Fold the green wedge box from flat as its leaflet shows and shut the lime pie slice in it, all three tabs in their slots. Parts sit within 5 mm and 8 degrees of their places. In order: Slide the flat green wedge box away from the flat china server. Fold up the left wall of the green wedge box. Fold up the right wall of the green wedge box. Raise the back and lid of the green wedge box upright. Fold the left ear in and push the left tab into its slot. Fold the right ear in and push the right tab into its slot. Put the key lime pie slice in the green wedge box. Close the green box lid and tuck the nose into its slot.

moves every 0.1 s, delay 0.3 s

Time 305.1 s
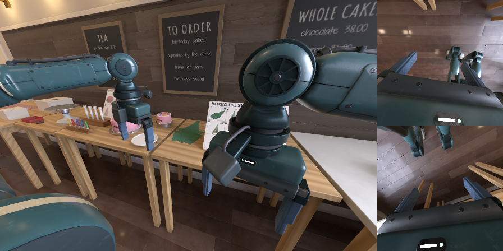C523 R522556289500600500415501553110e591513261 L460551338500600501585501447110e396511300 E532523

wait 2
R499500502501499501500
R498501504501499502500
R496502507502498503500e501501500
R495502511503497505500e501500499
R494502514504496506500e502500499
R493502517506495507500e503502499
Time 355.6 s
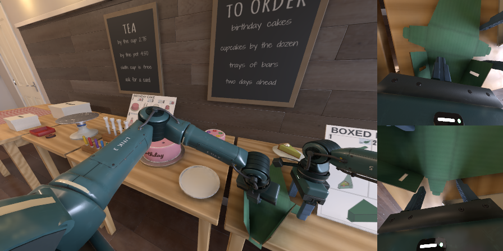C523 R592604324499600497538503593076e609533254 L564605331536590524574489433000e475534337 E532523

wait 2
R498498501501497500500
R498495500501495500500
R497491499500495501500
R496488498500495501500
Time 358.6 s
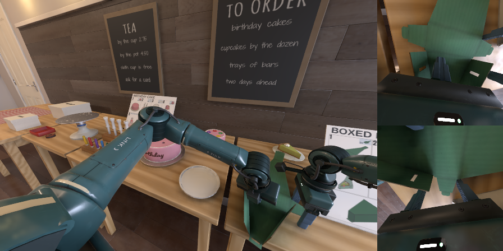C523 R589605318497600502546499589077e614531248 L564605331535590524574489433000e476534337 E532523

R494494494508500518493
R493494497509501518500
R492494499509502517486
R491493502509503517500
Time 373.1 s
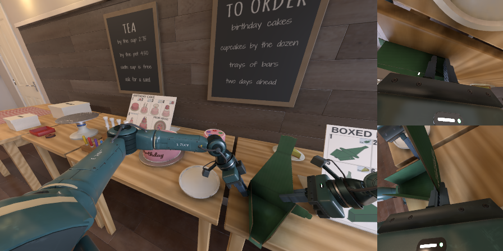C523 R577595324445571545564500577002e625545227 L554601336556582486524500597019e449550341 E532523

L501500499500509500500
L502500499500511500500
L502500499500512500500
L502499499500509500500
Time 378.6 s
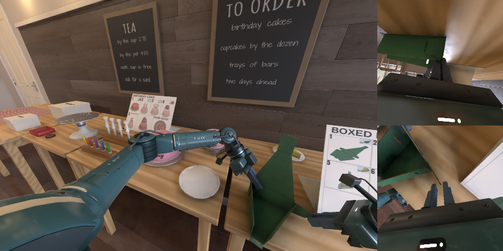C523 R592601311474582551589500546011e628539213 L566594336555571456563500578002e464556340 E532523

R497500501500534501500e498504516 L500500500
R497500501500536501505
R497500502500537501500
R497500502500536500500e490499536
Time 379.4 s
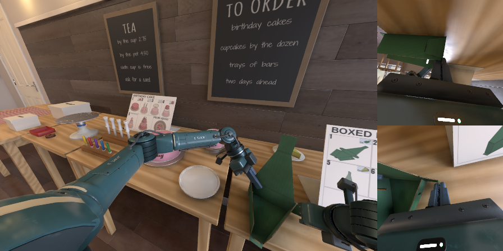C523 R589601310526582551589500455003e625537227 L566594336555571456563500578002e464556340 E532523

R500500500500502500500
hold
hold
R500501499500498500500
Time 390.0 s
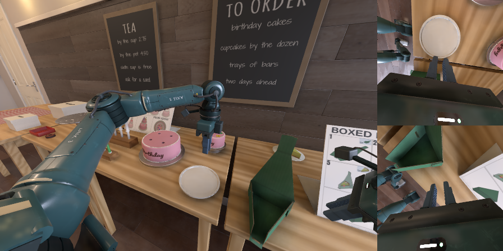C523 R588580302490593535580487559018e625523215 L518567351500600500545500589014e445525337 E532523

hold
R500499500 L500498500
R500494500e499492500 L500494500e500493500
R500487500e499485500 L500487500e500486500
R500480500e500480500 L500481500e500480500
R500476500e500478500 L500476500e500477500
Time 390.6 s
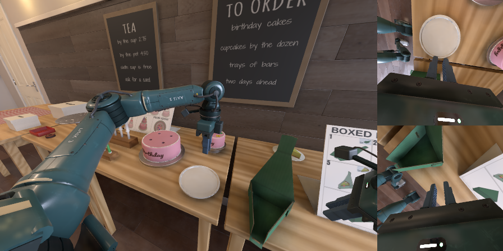C523 R588580302490593535580487559018e625523215 L518567351500600500545500589014e445525337 E532523

R500473500e500476500 L500472500e500475499
R500474500e499476500 L500473500e500476499
R500478500e500479500 L500478500e500479500
R500480500e500479501 L500481500e500480500
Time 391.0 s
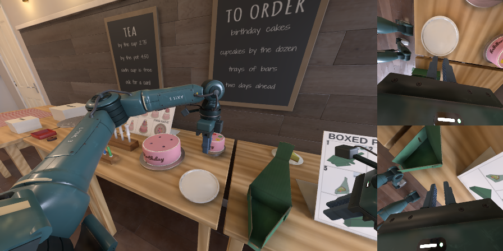C523 R588579302490593535580487559018e625523215 L518566351500600500545500589014e445524337 E532523

R500480500e500479501 L500480500e500479500
R500479500e500479501 L500479500e500479500
R500479500e500479501 L500479500e500479500
R501479500e500478500 L500479501e500478500
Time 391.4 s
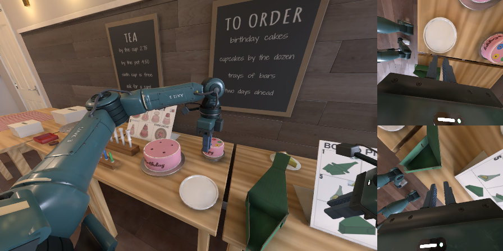C523 R588578302490593535580487559018e624522214 L518565351500600500545500589014e446524337 E532523

R500479500e500478500 L500479500e500478500
R500478500e500478500 L500478500e500478500
R500478500e500478501 L500478500e500478500
R500480500e500478501 L500480500e499479500
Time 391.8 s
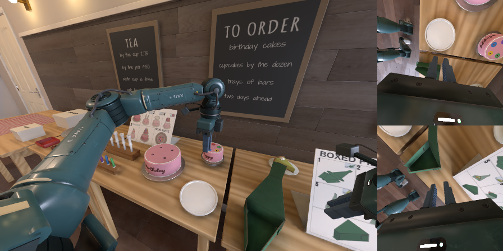C523 R588578302490593535580487559018e624522215 L518565351500600500545500589014e446524337 E532523

R500486500e500481501 L500486500e499482501
R500494500 L500494500e499489500
Le500497500
R500500500
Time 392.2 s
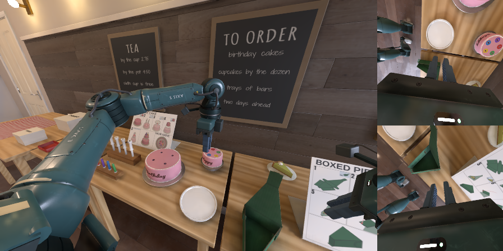C523 R588579302490593535580487559018e624522215 L518565351500600500545500589014e445524337 E532523

L500498500
hold
hold
B501500497
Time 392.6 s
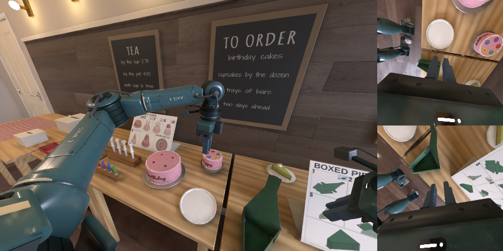C523 R588580302490593535580487559018e625523215 L518567351500600500545500589014e445525337 E532523

B505498489
B509496478
B513494466
B517493456
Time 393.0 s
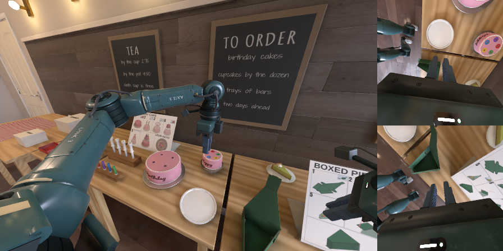C523 R588580302490593535580487559018e625523215 L518567351500600500545500589014e445524337 E532523

B521491447
B524489439
B526488432
B528487427
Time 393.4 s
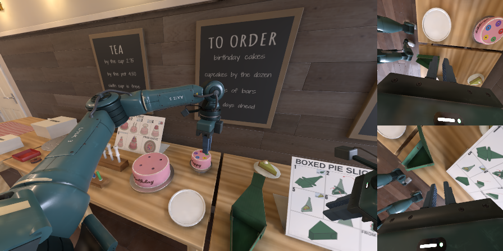C523 R588580302490593535580487559018e625523215 L518567351500600500545500589014e445524337 E532523

B530486422
B531485419
B531484417
B531484418
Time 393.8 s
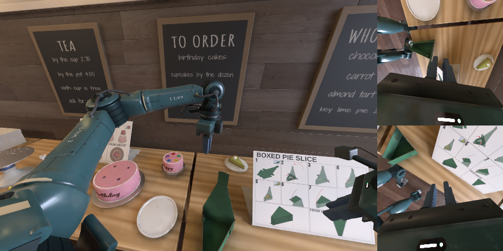C523 R588580302490593535580487559018e625523215 L518567351500600500545500589014e445524337 E532523

B531485419
B530486422
B528487427
B526488433
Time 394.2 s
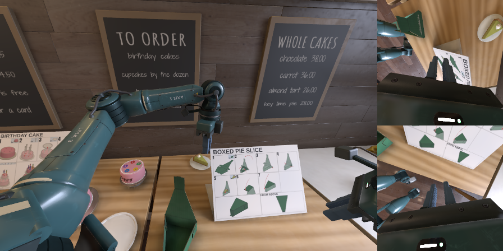C523 R588580302490593535580487559018e625523215 L518567351500600500545500589014e445524337 E532523

B523489439
B520491447
B517493457
B513495467
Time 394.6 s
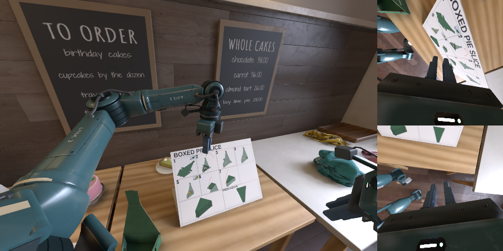C523 R588580302489593535580487559018e624523215 L518567351500600500545500589014e445524337 E532523

B509496477
B504498488
hold
L499500500
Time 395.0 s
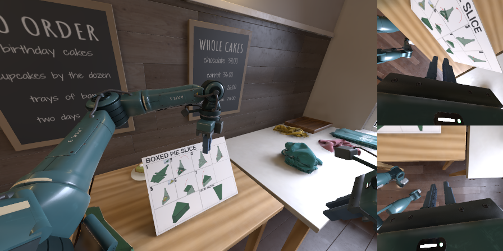C523 R588580302489593535580487559018e624523215 L518567351500600500545500589014e445524337 E532523

hold
hold
L498500501500500500504
L486499507
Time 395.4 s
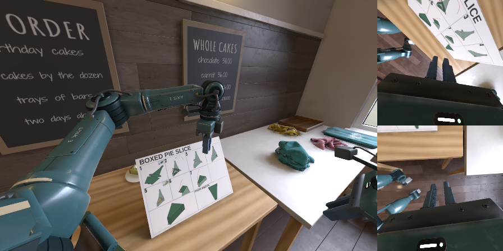C523 R588580302490593535580487559018e625523215 L518567351500600500545500589014e446524337 E532523

L471497515500500500505
L459496521
L453496525500500500507
L450496529
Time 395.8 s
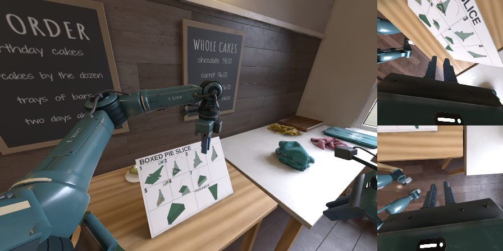C523 R588580302490593535580487559018e624523215 L515567352500600500545500589018e443525337 E532523

L451496531500500500510
L454498533e477504492
L457501533500500500508e482503493
L464506530
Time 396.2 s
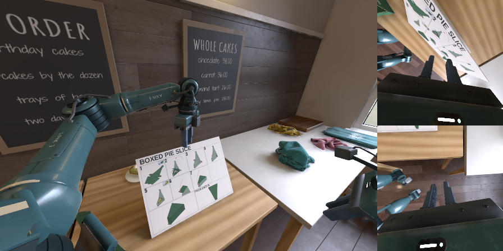C523 R588580302490593535580487559018e625523215 L497565362500600500545500589030e430528334 E532523

L470513526500500501510
L471522526
L468531526500501500500
L465538525
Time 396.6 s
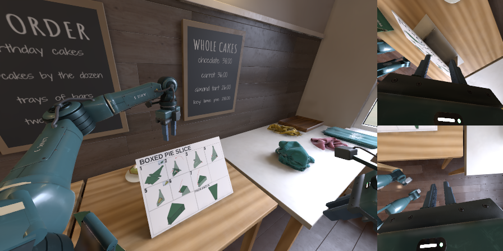C523 R588580302490593535580487559018e625523215 L479565375501600500545499589047e421530331 E532523

L465540522
L466542519
L466542517500500500500
L465543515
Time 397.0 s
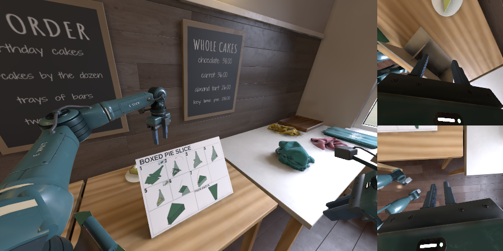C523 R588580302490593535580487559018e625523215 L466577386500600500545500589057e417535330 E532523

L464542514
L463542514
L463542514
L463543513500500500500e502511502
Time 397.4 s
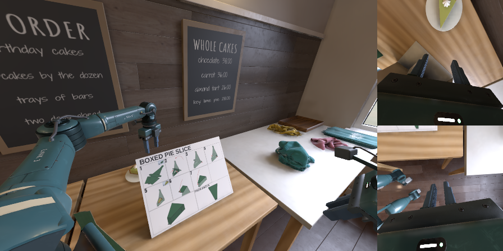C523 R588580302490593535580487559018e625523215 L451595394500600500545500589057e414542329 E532523

L464541512e507510505
L468536511e509512504
L474529509
L485517505
